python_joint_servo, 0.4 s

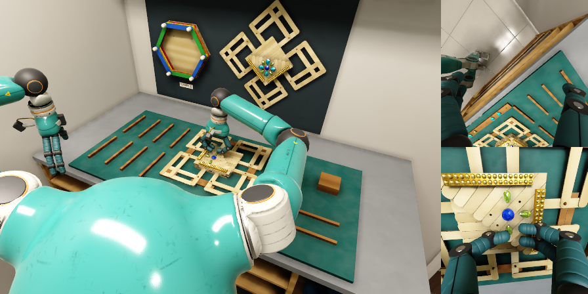R joints 95 47 -57 79 81 -93 -17, 594 -126 850, 2 8 -100, 38 92 9, 12, tips 0 -15 129, 12 14 130, -12 14 131. L joints 121 105 -82 125 -71 90 66, 392 338 980, 1 0 -100, 94 33 1, 126, tips 0 88 138, 12 -86 139, -12 -87 139. Torso joints 401. Base. Camera -246 -155 1507, 80 1 -60, 3 -100 2
right.servo_j([1.656, 0.812, -0.989, 1.372, 1.415, -1.620, -0.304])
right.gripper.move(0.012)
right.move_thumb(0.000, -0.015, 0.129)
right.move_index(0.012, 0.014, 0.130)
right.move_middle(-0.012, 0.014, 0.131)
left.servo_j([2.104, 1.825, -1.438, 2.173, -1.238, 1.576, 1.149])
left.gripper.move(0.126)
left.move_thumb(0.000, 0.088, 0.138)
left.move_index(0.012, -0.086, 0.139)
left.move_middle(-0.012, -0.087, 0.139)
torso.move(0.401)
base.move(0.000, 0.000, 0.000)

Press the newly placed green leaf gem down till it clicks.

right.servo_j([1.628, 0.818, -0.969, 1.384, 1.414, -1.572, -0.311])
right.move_middle(-0.012, 0.013, 0.131)
left.servo_j([2.103, 1.824, -1.439, 2.172, -1.238, 1.575, 1.148])
